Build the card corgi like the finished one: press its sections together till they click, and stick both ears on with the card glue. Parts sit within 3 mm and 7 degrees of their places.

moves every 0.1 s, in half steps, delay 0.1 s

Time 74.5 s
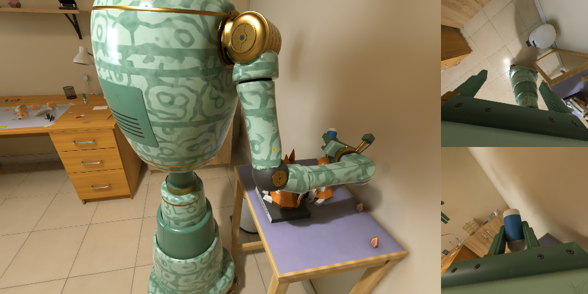C533 R609597426507504600593535492033e536585354 L482566536499600499582500443110e417537524

hold
hold
hold
hold
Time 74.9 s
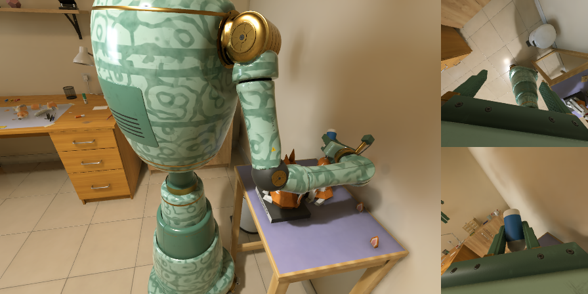C533 R609598426507504600593535492033e536585354 L482566536499600499582500443110e417537524

R499484498
R494468502
R479468518497496502500
R459480536492492509500
R438498547478482521500
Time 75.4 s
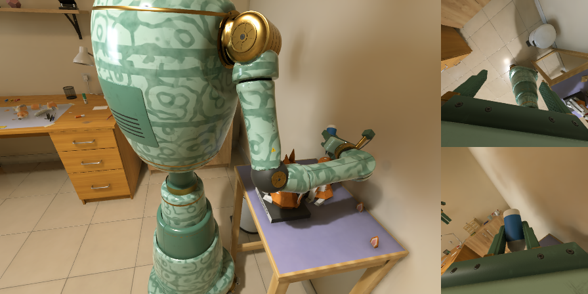C533 R607593427506506600593536492033e535585352 L483566536499600499582500443110e417537524

R423510548469474531500e525480466
R420518540461472537500
R425522529456472538500
R427524523452474539500
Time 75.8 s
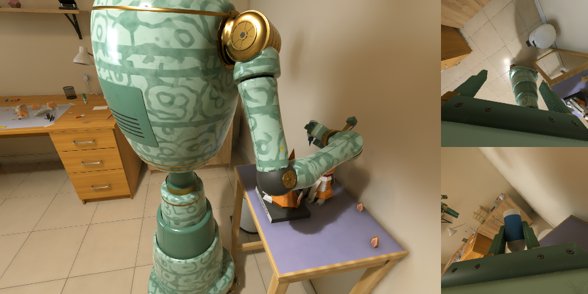C533 R592594438486526596584554497033e539581345 L482566536499600499582500443110e417537524

R426526518449476539500
R427528513447478535500e582456503
R427528510444480532500
R429528506443482528500
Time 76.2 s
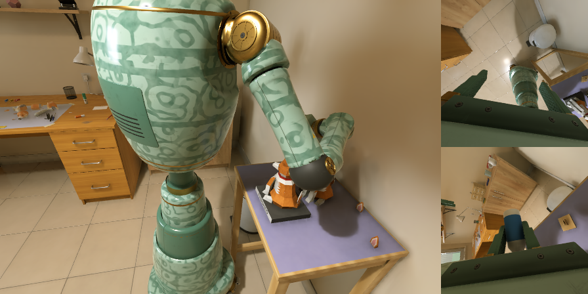C533 R575600443459551575567573486033e556571342 L482566536499600499582500443110e417537524

R430532500441484527500
R434534495440486523500e557484559
R437536493439486519500e543496570
R438538491436486515500e535500579
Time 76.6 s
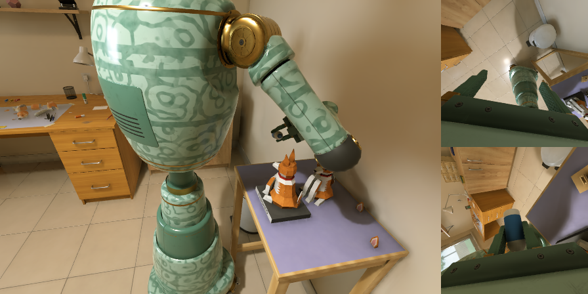C533 R559608443439567542554574460033e572565351 L483566536499600499582500443110e417537524

R440538487436488511500e527504585
R445540487435488507500e515510586
R448546484435488504500
R454550482434488499500
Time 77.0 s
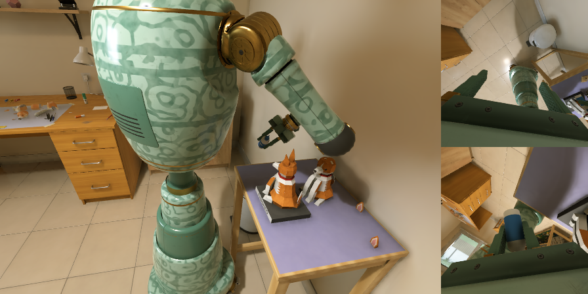C533 R546617441430571501553553434033e577566369 L482566536499600499582500443110e417537524

R457554480436488495500
R463566481442488493500
R467578483448488491500
R478576487466490491500
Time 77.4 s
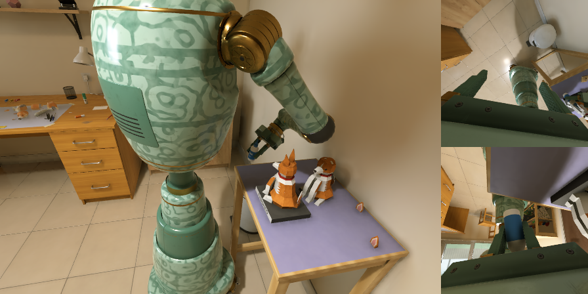C533 R537630437433563461561516422033e574570390 L482566536499600499582500443110e417537524

R490566493484496495500
R496546495495498496500
R498528497
R500514497502500499500
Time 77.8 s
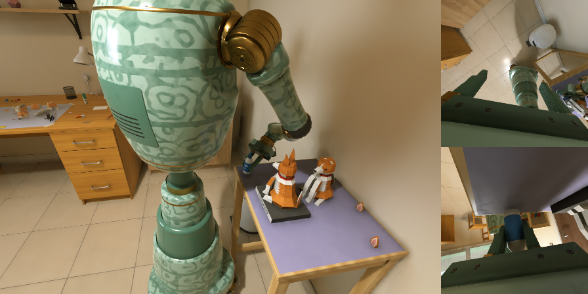C533 R533644435437557447565500424033e565574403 L482566536499600499582500443110e417537524

hold
hold
hold
R499504498505500494500
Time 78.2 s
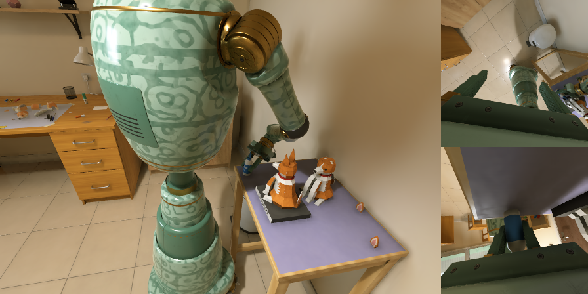C533 R533645435438558447565500424033e564574403 L482566536500600499582500443110e417537524

R499504498509500488500
R498504497512500489500e504506469
R498504497510502490513
R499502498505502494500
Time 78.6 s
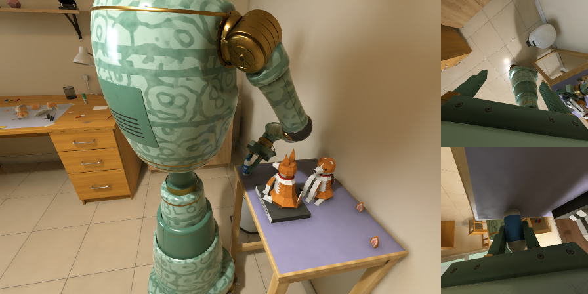C533 R533646435442564450565500424033e565575399 L482566536499600499582500443110e417537524

hold
hold
R501498502
R514494512
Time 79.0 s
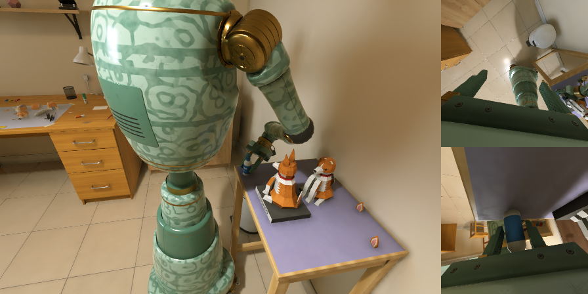C533 R533646435443567452565500424046e566575397 L482566536499600499582500443110e417537524

R527488522
R535480529
R535470529
R528442521499504496500
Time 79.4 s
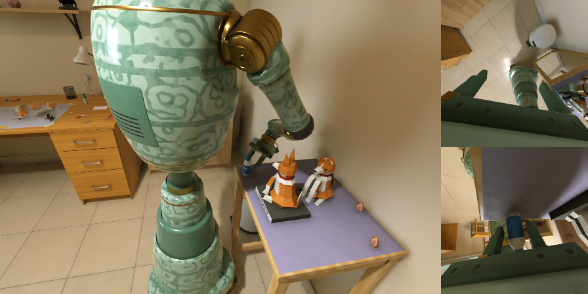C533 R538644439443567452564500424046e567573401 L482566536499600499582500443110e417537524

R523418510497510490500
R529400495493518480500
R538392484487528472500
R547404467483540465500
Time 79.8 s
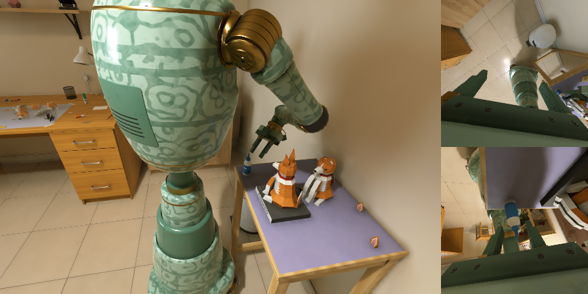C533 R545627442446571455558493419046e577564398 L482566536499600499582500443110e417537524

R555420453481548459500e559432428
R561438441483554458500
R565452433483556458500
R565464431485556461500
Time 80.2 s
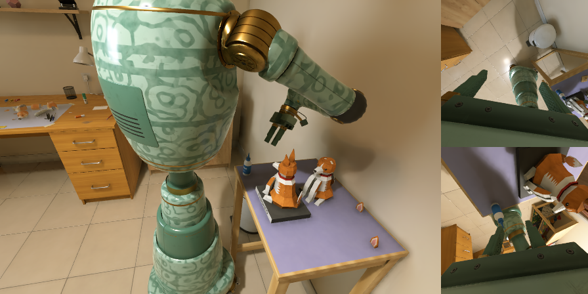C533 R556609432455581463522470407046e591549382 L482566536500600499582500443110e417537524

R567472429488558461500
R567480427489560463500
R569484423492560466500
R568488424495560466500
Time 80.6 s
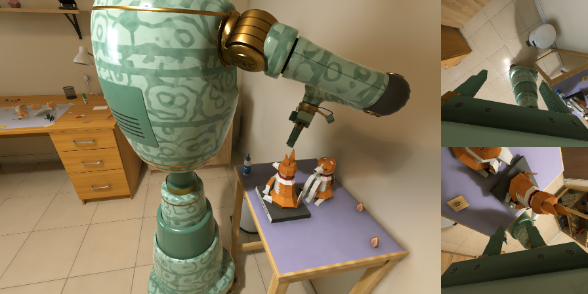C533 R571603417466590473469462413046e594534362 L482566536500600499582500443110e417537524

R568492424496562468500
R568496424498562471500
R568500424501562472500
R568504424504564475500
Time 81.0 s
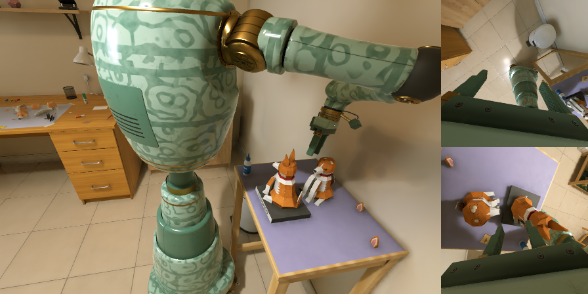C533 R586602400478596484425473440046e590519343 L482566536500600499582500443110e417537524

R568506424506566475500
R568510424508566477500
R566514425510564480500
R566522425513566480500e484454489
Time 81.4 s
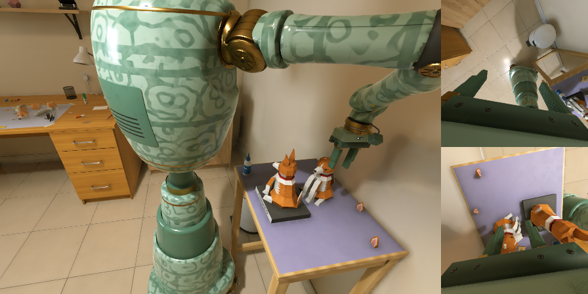C533 R601603383491599495402490484046e582506332 L482566536500600499582500443110e417537524

R563528427515566484500e497452510
R563536430516566485500e504478512
R562548436519566486500
R559570438520560490500
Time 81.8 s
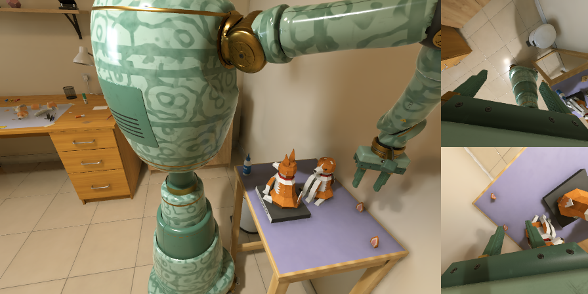C533 R616610367504600506406502534046e581498332 L482566536499600499582500443110e417537524

R552590443520552493500
R540596457515538494500
R528590471509522496500
R518566484503510498500
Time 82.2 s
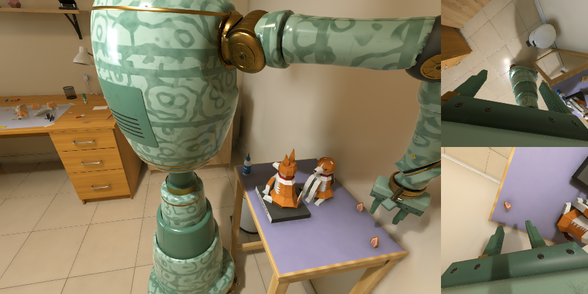C533 R627628354515598516427500568046e584511334 L483566536499600499582500443110e417537524

R510540493
R502520499502500499500
R498508501
R498502501
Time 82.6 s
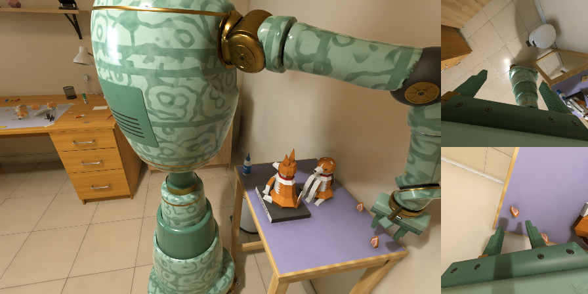C533 R630637351517597517430500572046e586520337 L482566536499600499582500443110e417537524

hold
hold
R498494501497488500500
R497488500495476496500
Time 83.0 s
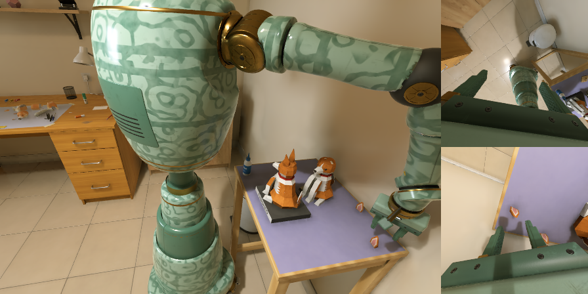C533 R630638351517597517430500572046e586521338 L482566536499600499582500443110e417537524

R497486500491460492500
R498486501488448491500
R500488500486440491500
R499490498486436488500
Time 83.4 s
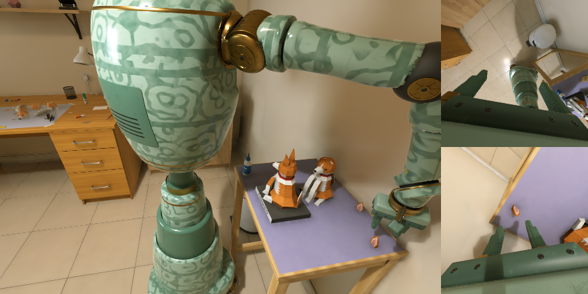C533 R630635351517597516413507548046e586518336 L482566536499600499582500443110e417537524

R499492498486434488500
R499492498486436491500
R500492500484436492500
R500492500486436491500
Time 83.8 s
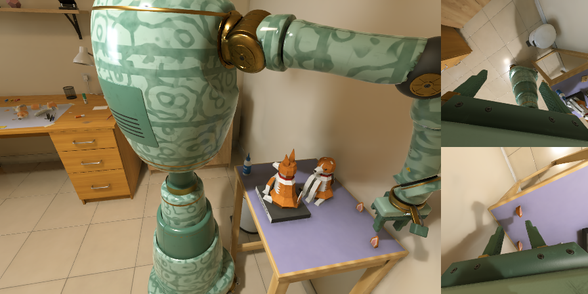C533 R630633351518598513402518500046e585516336 L482566536499600499582500443110e417537524

R499492498486436491500
R499492498486434491500
R500492500484434492500
R498492501484436492500
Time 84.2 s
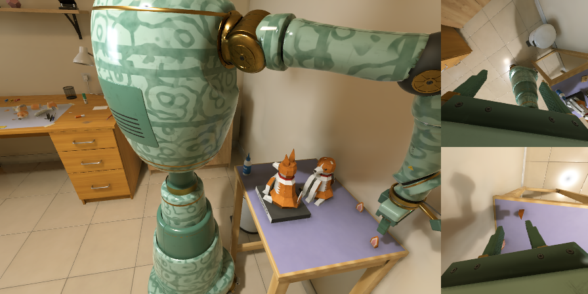C533 R630632351519598511416522450046e585515335 L482566536499600499582500443110e417537524

R499492498484436492500
R499492498484434492500
R498492501485436494500
R498492501484436495500
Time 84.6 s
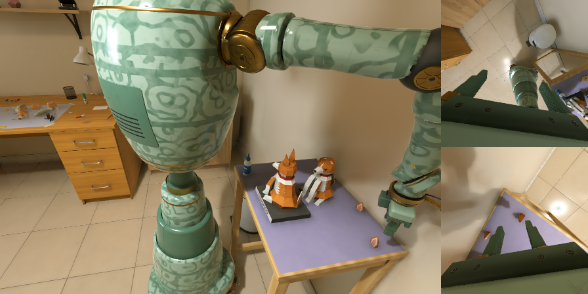C533 R630630351520598509453517414046e584513334 L482566536499600499582500443110e417537524

R500492500484436495500
R499492498484434495500
R497492500484434495500
R498494501484436495500
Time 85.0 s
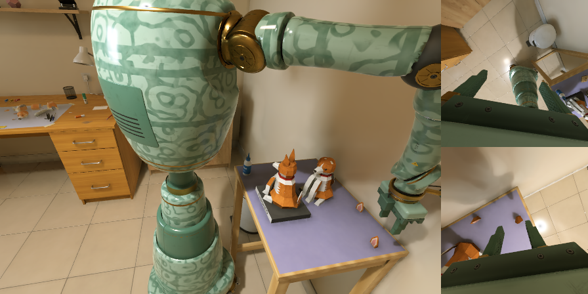C533 R629628351520598507501507400046e584512334 L482566536499600499582500443110e417537524

R498498501484434495500
R497502502484434495500
R497504502484436495500
R498504501483436498500
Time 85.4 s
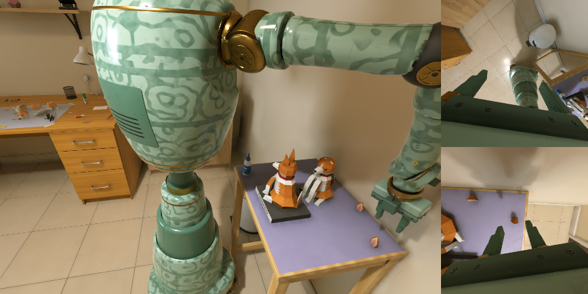C533 R629628351521598505550494413046e584512334 L482566536499600499582500443110e417537524

R500506500483434498500
R500506500482434496500
R500506500482434496500
R500506500483436498500
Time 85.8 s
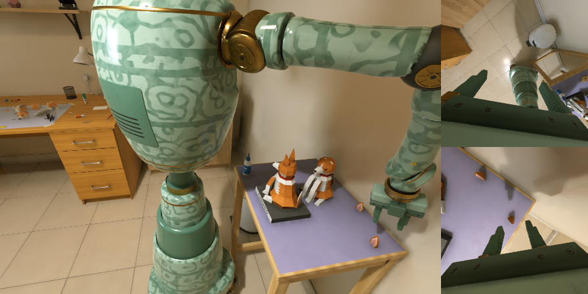C533 R629629352522598503585483450046e584513334 L482566536499600499582500443110e417537524

R499508498482434499500
R497508500482434499500
R500506500482436499500
R500506500483436500500
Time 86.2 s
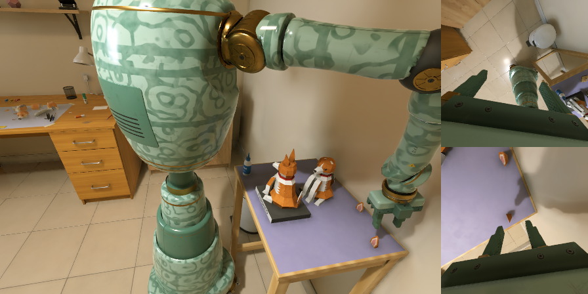C533 R629631352522598501598478500046e585514335 L482566536499600499582500443110e417537524

R500506500483436500500
R499506498483434500500
R499506498483434500500
R500506500482434499500
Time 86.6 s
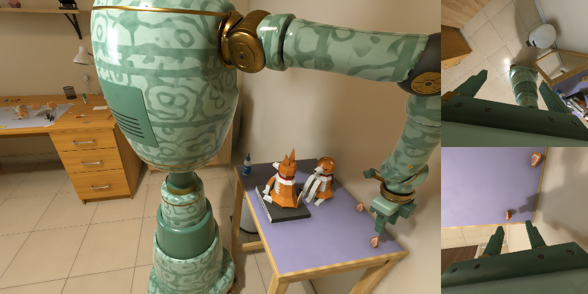C533 R629633351522598499585482549046e585515336 L482566536499600499582500443110e417537524

R500508500480434500500
R499510498481438502500
R499510498484442502500
R500510500487450502500
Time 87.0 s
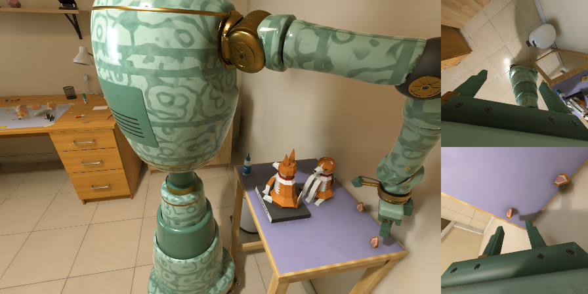C533 R628635351523597496550492586046e586517337 L482566536499600499582500443110e417537524

R500510500490464500500
R500510500493478500500
R500506500497490500500
R500500500500498500500
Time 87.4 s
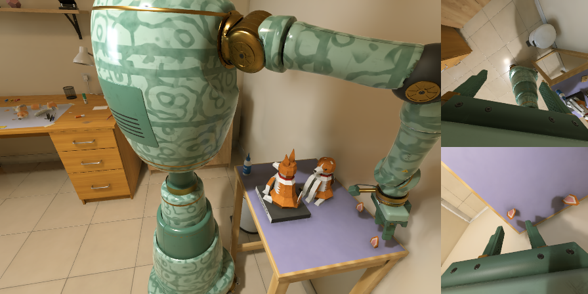C533 R628637351523597495523499597046e586519338 L482566536499600499582500443110e417537524

hold
hold
hold
R500498500500510500500
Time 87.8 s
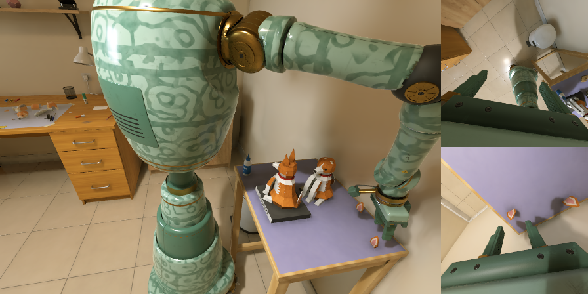C533 R629637351523597495522500598046e586520338 L482566536499600499582500443110e417537524

R500498500497522500500
R500498500494538499500
R499496498493550498500
R500496497492558496500
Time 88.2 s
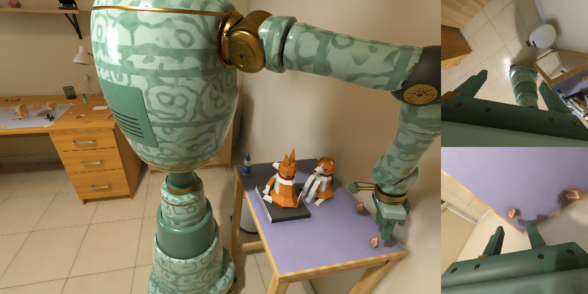C533 R629637351522597490538501593046e587520338 L482566536499600499582500443110e417537524

R500496497492562493500
R500494497491564492500
R500494497490562490500
R499496498492554489500
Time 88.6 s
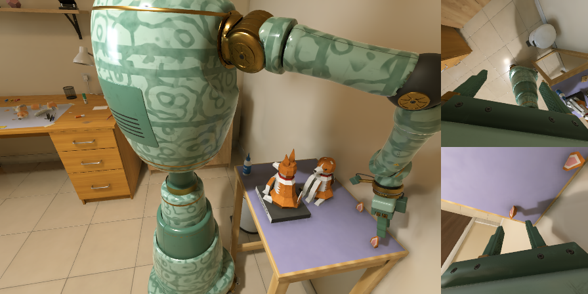C533 R629636351517595474575504566046e588523340 L482566536499600499582500443110e417537524

R499496498492546489500
R499496498493534490500
R498496501495520494500
hold
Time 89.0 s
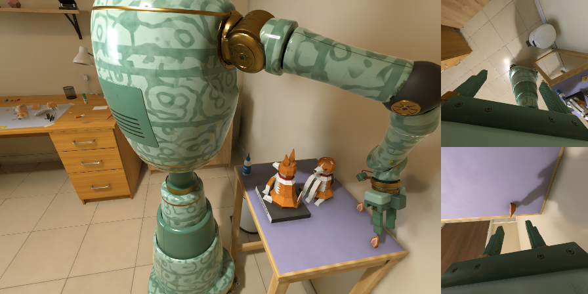C533 R629635351513592463593501535046e588527343 L482566536499600499582500443110e417537524

R500500500500502500500
hold
hold
hold
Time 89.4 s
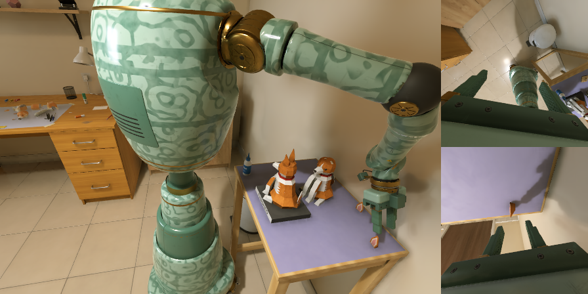C533 R629635351513591461595500532046e588527343 L482566536499600499582500443110e417537524

R499506498500508500478
R500514497500518500500
R502516499500526500500
R502518499500530500500
R499526498500526500500
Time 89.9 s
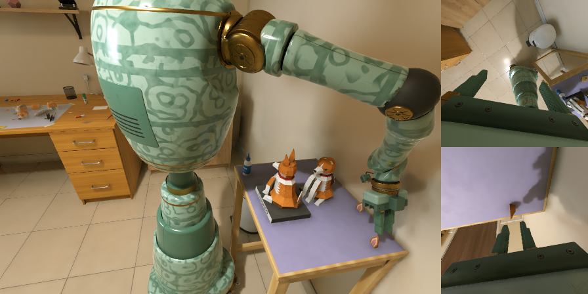C533 R629638350508591460598500520024e589530345 L482566536499600499582500443110e417537524

R499532498500518500500
R499540498502510499500
R500544500
R498536501
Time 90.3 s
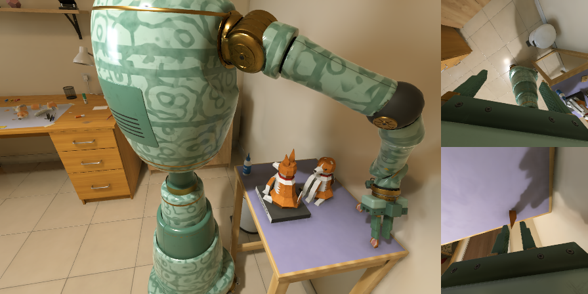C533 R629645350502592460600500505024e589538350 L482566536499600499582500443110e417537524

R500522500
R499510498
hold
hold
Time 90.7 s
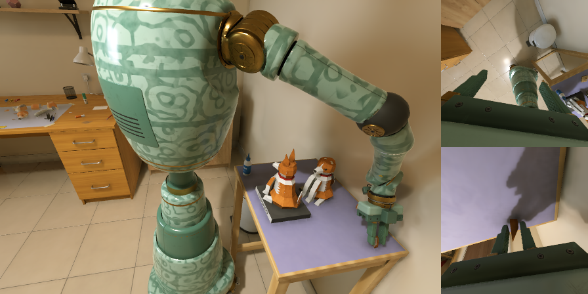C533 R629651350502592460600500505024e588543352 L482566536499600499582500443110e417537524

hold
hold
R500500500500500500497
hold
R500500500500500500497
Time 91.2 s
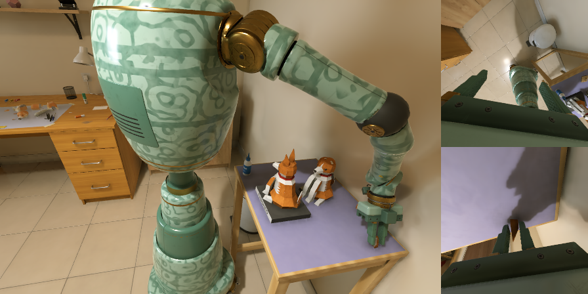C533 R629651350502592460600500505021e588543352 L482566536499600499582500443110e417537524

hold
R500498500500500500497
hold
R500498500500500500497
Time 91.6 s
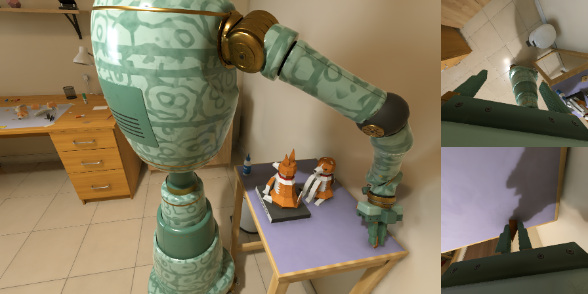C533 R629651350502592460600500505015e588543353 L482566536499600499582500443110e417537524

hold
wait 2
R500490500
R500474500
R498450501500498500500
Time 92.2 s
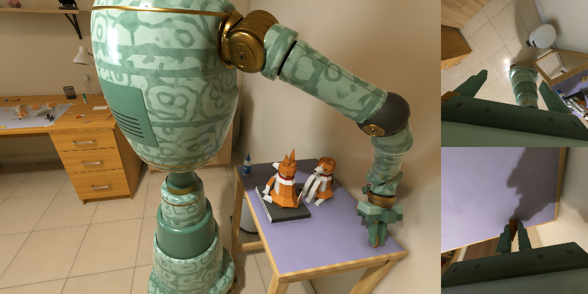C533 R629650350502592460600500505014e588542352 L483566536499600499582500443110e417537524

R496426505501496502500
R493410518507492502500
R489404528511486504500
R483406538512484506500
